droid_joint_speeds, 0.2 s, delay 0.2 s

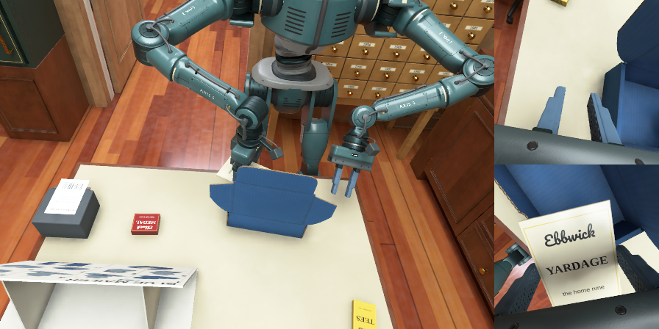R joints 79 44 -98 104 78 -77 -1, 436 -178 131, 0 1 -100, 89 -45 0, 94. L joints 78 36 -113 114 24 -60 99, 478 88 119, 62 -17 -77, -14 -98 10, 30. Torso joints 444. Base. Camera 1026 -233 809, -67 6 -74, 0 100 8

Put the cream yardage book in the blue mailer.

[-0.06, -0.45, 0.00, -0.49, -0.01, 0.01, -0.51, 0.19, 0.00, 0.00, 0.00, 0.00, 0.00, -0.01, 0.00, 0.73, 0.000, 0.000, 0.000, 0.00]
